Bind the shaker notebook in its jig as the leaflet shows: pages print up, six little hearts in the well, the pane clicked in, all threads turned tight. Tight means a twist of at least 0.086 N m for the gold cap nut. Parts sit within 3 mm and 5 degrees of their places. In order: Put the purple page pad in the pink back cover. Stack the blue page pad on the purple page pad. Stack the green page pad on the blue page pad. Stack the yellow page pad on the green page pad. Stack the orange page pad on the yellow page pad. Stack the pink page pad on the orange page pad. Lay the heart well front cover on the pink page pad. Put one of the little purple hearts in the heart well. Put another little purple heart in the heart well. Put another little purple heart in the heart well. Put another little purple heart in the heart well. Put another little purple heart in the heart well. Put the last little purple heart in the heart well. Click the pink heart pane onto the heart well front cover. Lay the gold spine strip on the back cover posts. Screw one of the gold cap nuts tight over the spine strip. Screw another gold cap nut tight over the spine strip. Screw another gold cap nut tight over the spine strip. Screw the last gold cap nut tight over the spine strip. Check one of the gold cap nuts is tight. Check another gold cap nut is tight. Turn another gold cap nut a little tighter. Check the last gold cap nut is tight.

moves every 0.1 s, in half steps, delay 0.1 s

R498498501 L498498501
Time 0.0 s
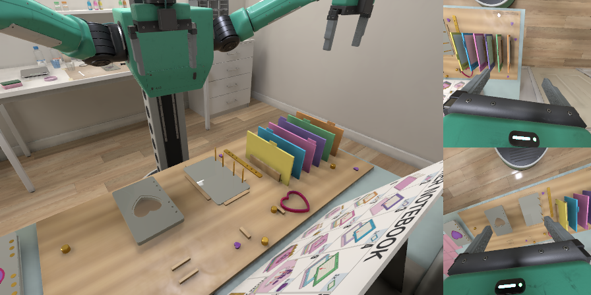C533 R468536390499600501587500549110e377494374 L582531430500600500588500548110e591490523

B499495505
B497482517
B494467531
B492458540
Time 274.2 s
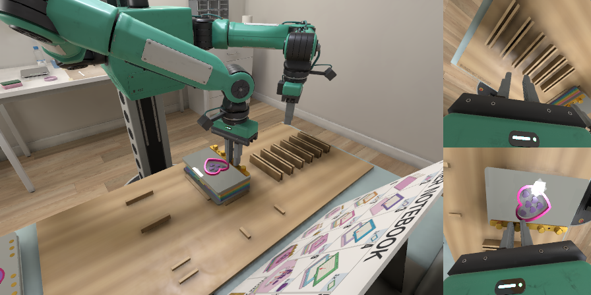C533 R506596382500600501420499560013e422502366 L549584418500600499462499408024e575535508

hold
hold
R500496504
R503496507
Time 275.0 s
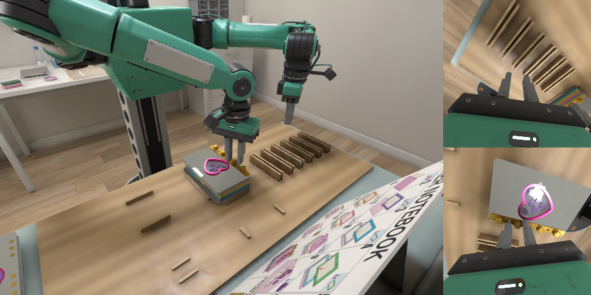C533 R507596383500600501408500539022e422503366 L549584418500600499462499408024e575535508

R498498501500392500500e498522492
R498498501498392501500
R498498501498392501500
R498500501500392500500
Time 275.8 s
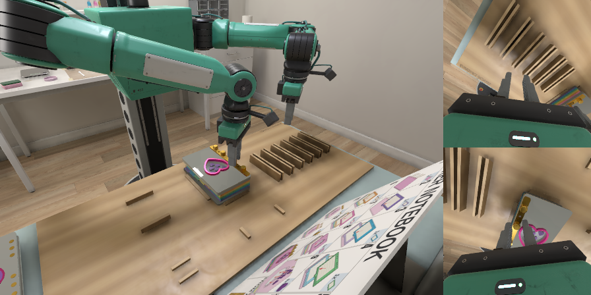C533 R507596383499600501471500404022e420513362 L549584418500600499462499408024e575535508

R498500501500392500500
R497500499500392500500
R497498499500390500500e501514497
R496498502500392500500
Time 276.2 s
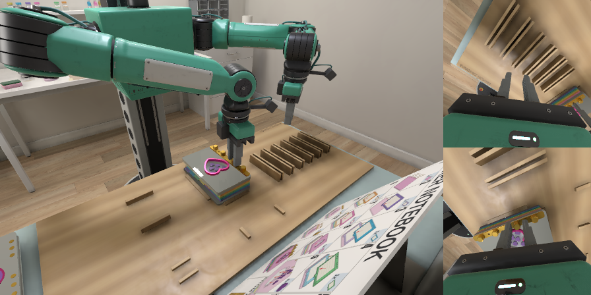C533 R507596383500600500551501414022e419517361 L549584418500600499462499408024e575535508

R496498502500392500500
R498498501500390500500
R498498501500390500500
R498500501500392500500e502512499
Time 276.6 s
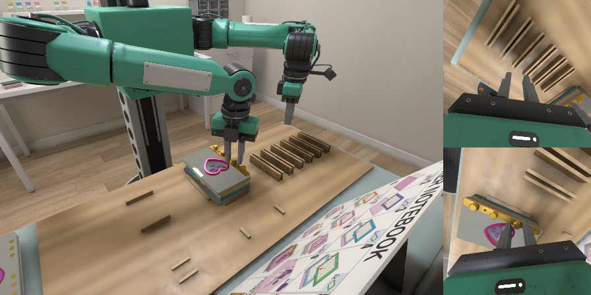C533 R507596383500600501598500480022e418519360 L549584418500600499461499408024e575535508

R498498501500392500500
R498498501500390500500
R498498501500392500500
R498498501500392500500
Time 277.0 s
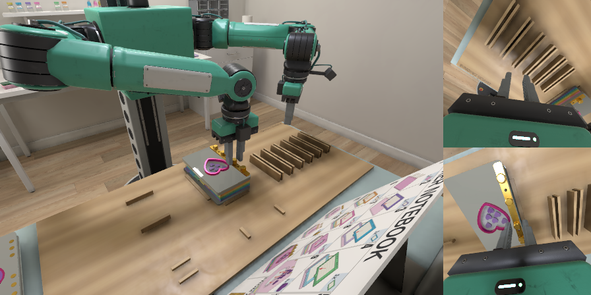C533 R507596383500600501580500560022e418522359 L549584418500600499462499408024e575535508

R496498500500416500500e503502501
R496498500500460500500
R498498501
hold
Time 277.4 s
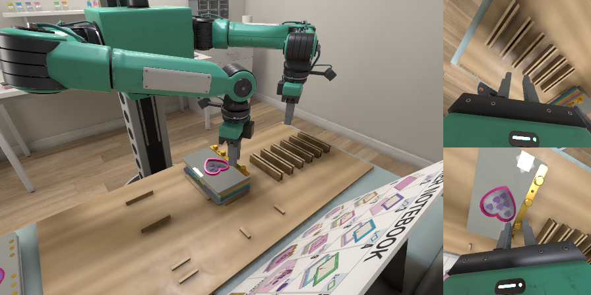C533 R507596383500600501533499594022e417522359 L549584418500600499462499408024e575535508

hold
R496498502500502500478
hold
hold
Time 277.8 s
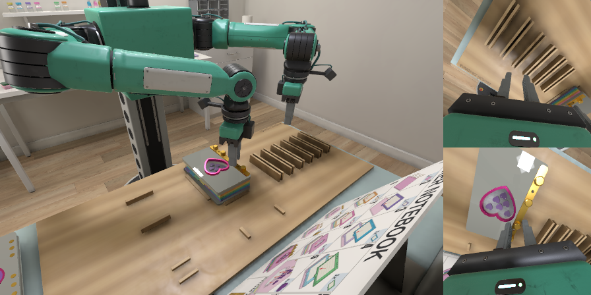C533 R507596383500600501533499594021e418523359 L549584418500600499462499408024e575535508

hold
R498498501500506500500
R498498501500546500500
R498498501500588500500
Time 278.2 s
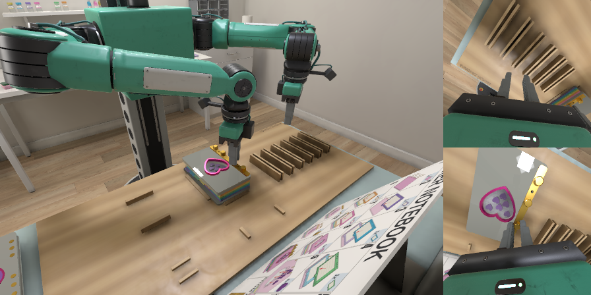C533 R507596383500600501534499594013e418523359 L549584418500600499462499408024e575535508

R497498499500606500500
R497498499500608500500
R497498499498610501500
R498498501498610501500e507484506
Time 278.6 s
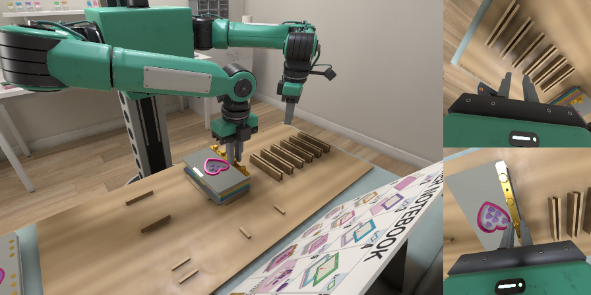C533 R507596383500600501589500545013e418522359 L549584418500600499462499408024e575535508

R498498501500608500500
R498498501499608498500
R498498501499608498500
R498498501500608500500
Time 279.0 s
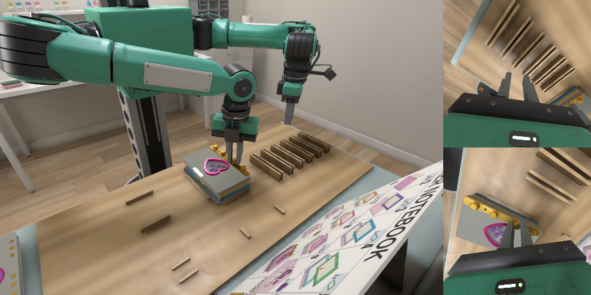C533 R507596383500600501596501473013e418519360 L549584418500600499461499408024e575535508

R498498501500610500500e507486506
R498498501500610500500
R498498501500610500500
R498498501499608498500
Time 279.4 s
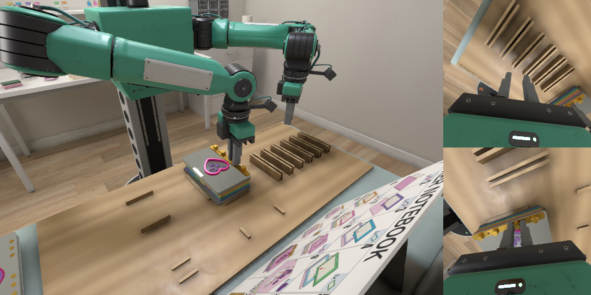C533 R507596383499600501535501406013e419515361 L549584418500600499461499408024e575535508

R498496501499608498500e505484506
R498496501500608500500
R498496501500606500500
R498496501500608500500
